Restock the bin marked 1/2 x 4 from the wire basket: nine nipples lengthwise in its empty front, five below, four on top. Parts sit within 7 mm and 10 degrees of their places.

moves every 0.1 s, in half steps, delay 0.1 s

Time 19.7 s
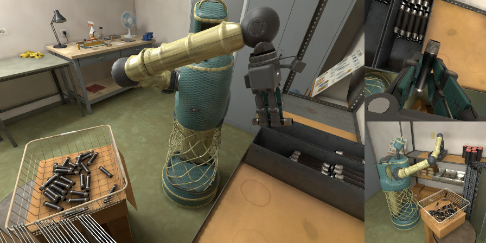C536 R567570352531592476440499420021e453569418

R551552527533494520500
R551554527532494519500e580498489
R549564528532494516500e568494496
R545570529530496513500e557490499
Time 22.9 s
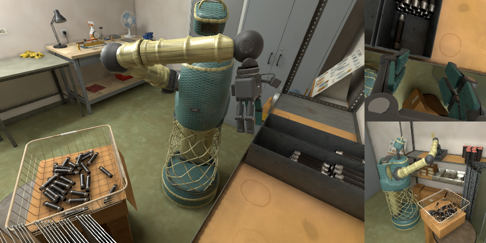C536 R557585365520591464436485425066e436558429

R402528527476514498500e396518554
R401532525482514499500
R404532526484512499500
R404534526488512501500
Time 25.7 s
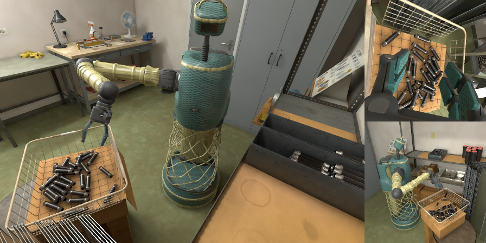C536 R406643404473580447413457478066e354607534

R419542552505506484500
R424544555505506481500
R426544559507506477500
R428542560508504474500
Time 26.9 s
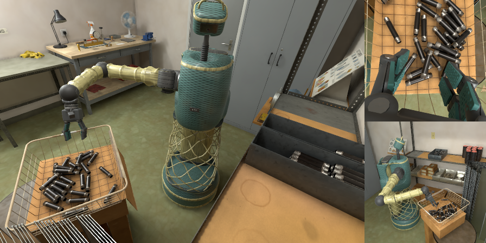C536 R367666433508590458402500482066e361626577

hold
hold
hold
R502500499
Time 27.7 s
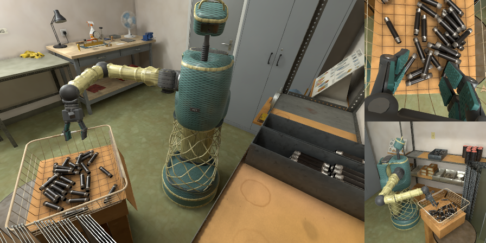C536 R368666433507591458402500482066e361626577

R502504496506500501474
R500512493511500502500
R497522490517502502500
R495528486521502504500
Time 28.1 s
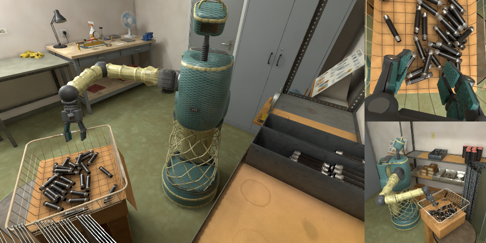C536 R368667432507592462402500482050e360625574

R492536483526500505500
R490546480532500506500
R490560480535502506500
R492568483532502506500
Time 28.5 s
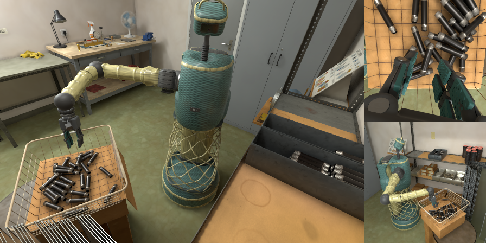C536 R366675429504598481401501483040e357621561

R496574491524500505500
R499578498515500503500
R501566502507500502500
R503550500
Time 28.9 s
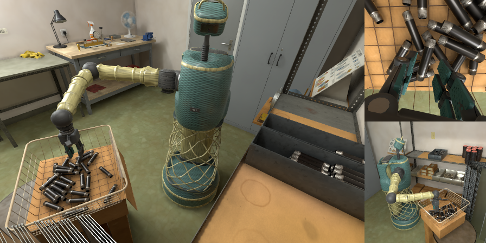C536 R364692427501600500401501484040e354618546

R501534502
R501524502
hold
R502502499
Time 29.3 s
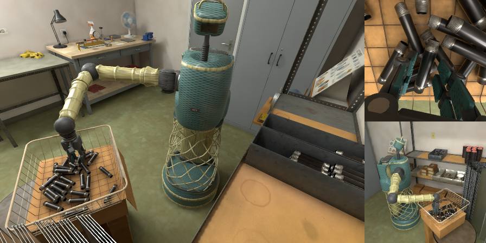C536 R364701427500600500401500484040e354619544

R502498499500500500460
hold
hold
hold
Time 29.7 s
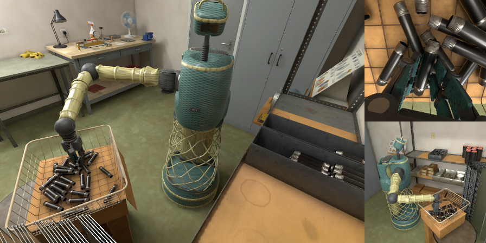C536 R364702427501600500401501484021e354619544

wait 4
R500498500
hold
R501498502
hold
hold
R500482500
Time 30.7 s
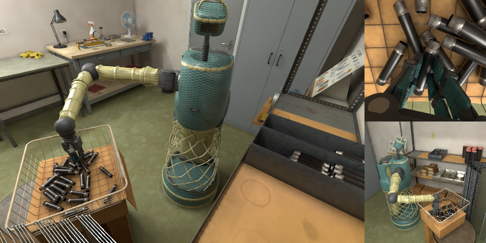C536 R364702427501600500401501484021e354619544

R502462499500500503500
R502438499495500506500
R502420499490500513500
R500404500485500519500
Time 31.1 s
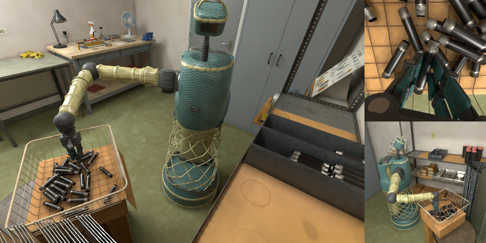C536 R364692427497600497401497484021e354618546

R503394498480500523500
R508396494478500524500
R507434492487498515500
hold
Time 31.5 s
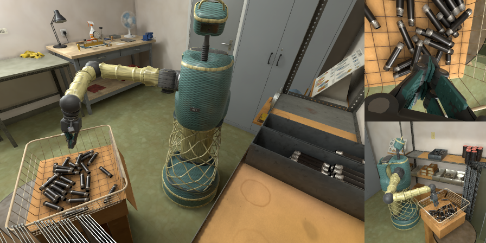C536 R364672426482597484403480485000e355618554

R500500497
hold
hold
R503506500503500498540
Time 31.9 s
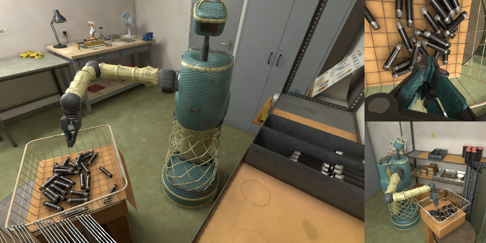C536 R364669426480596482404478485000e355618555

R501514502507500492500
R498526501512502489500
R497540502513502485500
R498560501518500481500
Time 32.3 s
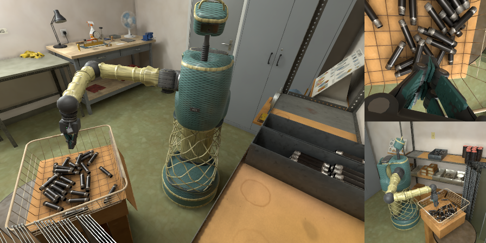C536 R364674426487598489402485484000e355617553

R498574501518502481500
R498580501513502485500
R500576503507500492500
R500564503503500498500
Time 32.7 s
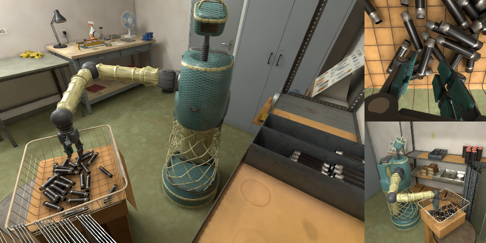C536 R364688426499600500401499484040e354617546

R503548500
R503534500
R501522502
R501510502
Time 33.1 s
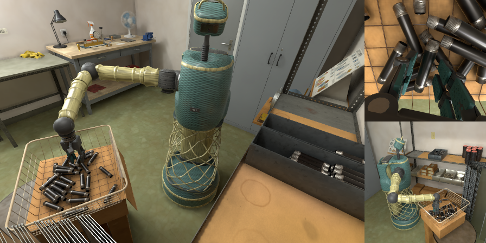C536 R364701426500600501401500484040e354618543

hold
hold
R502498499500500500460
hold
hold
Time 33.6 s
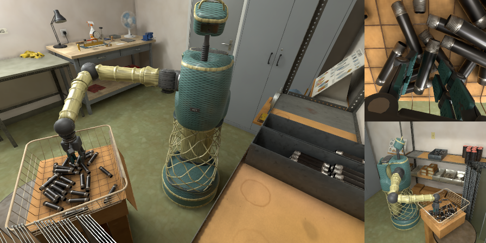C536 R364701426500600501401500484039e354618543

hold
hold
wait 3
R501484502
R500464500498500501500
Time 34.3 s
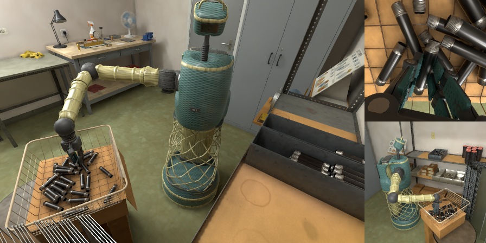C536 R364702426500600501401500484021e354618543

R502438499495500506500
R503418498490500513500
R502402499483500518500
R502392496478500524500
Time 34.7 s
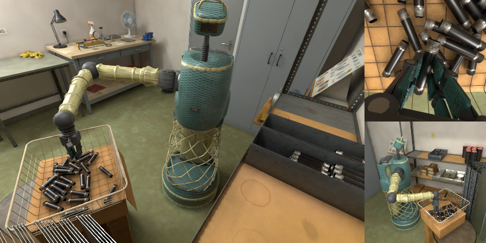C536 R363689426495600497401494484021e354617547

R508388494477498525500
R516392488477498523500
R530398480477496523500
R545406470477494520500
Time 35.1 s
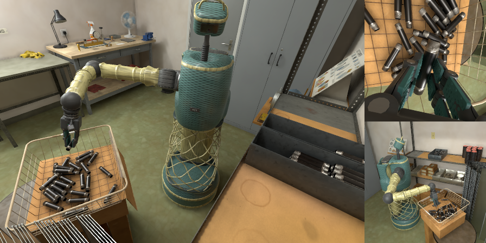C536 R365666425478595479404475486021e356618555

R562418463479492516500
R574432456482490513500
R580438454483490511500
R584442456485490507500e496476448
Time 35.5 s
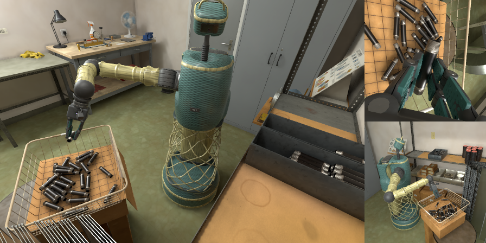C536 R375649419468588465409462486021e355613550

R590444459486488505500
R591450461490488503500
R594450461490488500500
R595454463492488499500
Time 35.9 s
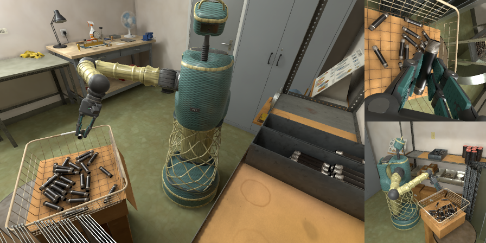C536 R397635408467581452412455483021e354607538

R596456464492488499500
R597456466493488498500
R600460469496488495500
R601462471498488494500e517460427
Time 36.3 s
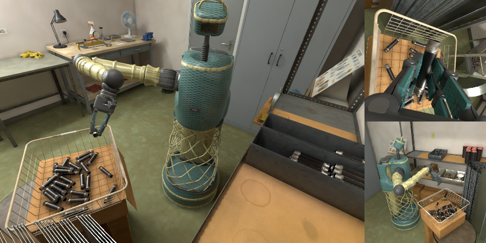C536 R418626400472579445414454478021e356597523

R603464470498488494500e520460424
R601464468498486494500e525460423
R601462468498486494500
R601464471498488494500
